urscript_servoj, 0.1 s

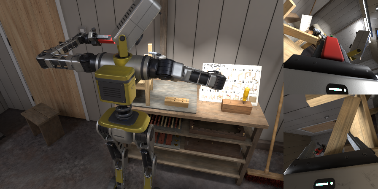R joints 47 63 -66 131 -30 0 6, 403 -45 1119, 45 89 0, 0 0 -100, 104. L joints 108 96 -95 118 -1 64 -32, 322 226 1282, 7 -100 1, -71 -4 71, 42. Torso joints 472. Base. Camera -797 -392 1620, 80 29 -53, 31 -95 -4
servoj([0.8203, 1.1080, -1.1598, 2.2847, -0.5296, -0.0055, 0.1103]) # right
rq_move(13) # right
servoj([1.8790, 1.6807, -1.6584, 2.0563, -0.0170, 1.1221, -0.5602]) # left
rq_move(158) # left
set_torso([0.472])
set_base([0.000, 0.000, 0.0000])

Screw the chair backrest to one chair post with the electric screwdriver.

servoj([0.7651, 1.1087, -1.0586, 2.2040, -0.5152, 0.1013, 0.1126]) # right
servoj([1.8787, 1.6813, -1.6584, 2.0575, -0.0157, 1.1209, -0.5614]) # left
rq_move(181) # left
set_base([0.000, 0.000, -0.0002])
